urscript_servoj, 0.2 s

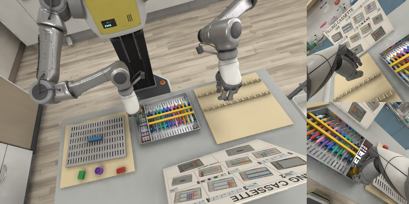R joints 56 33 -74 124 36 -97 95, 513 -12 30, -21 0 -98, 98 1 -21, 17, tips 15 28 134, 17 73 136, 7 49 68, -11 46 60. L joints 38 78 -45 129 47 -68 64, 593 343 152, 1 -1 -100, -100 1 -1, 15, tips 16 -35 135, 26 -66 136, 7 -67 136, -11 -44 71. Torso joints 751. Base. Camera 882 85 721, -50 -2 -87, 21 97 -15
servoj([0.9719, 0.5735, -1.2903, 2.1597, 0.6367, -1.6934, 1.6522]) # right
rq_move(214) # right
set_thumb([0.015, 0.028, 0.134]) # right
set_index([0.017, 0.073, 0.136]) # right
set_middle([0.007, 0.049, 0.068]) # right
set_ring([-0.011, 0.046, 0.060]) # right
servoj([0.6690, 1.3696, -0.7769, 2.2532, 0.8241, -1.1888, 1.1210]) # left
rq_move(217) # left
set_thumb([0.016, -0.035, 0.135]) # left
set_index([0.026, -0.066, 0.136]) # left
set_middle([0.007, -0.067, 0.136]) # left
set_ring([-0.011, -0.044, 0.071]) # left
set_torso([0.751])
set_base([0.000, 0.000, 0.0000])

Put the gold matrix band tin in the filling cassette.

servoj([0.9922, 0.5791, -1.2676, 2.1713, 0.6689, -1.7102, 1.6497]) # right
rq_move(210) # right
set_thumb([0.015, 0.027, 0.134]) # right
set_middle([0.007, 0.048, 0.069]) # right
set_ring([-0.011, 0.046, 0.061]) # right
servoj([0.6675, 1.3692, -0.7773, 2.2531, 0.8220, -1.1878, 1.1215]) # left
set_thumb([0.016, -0.035, 0.134]) # left
set_base([0.000, 0.000, -0.0002])
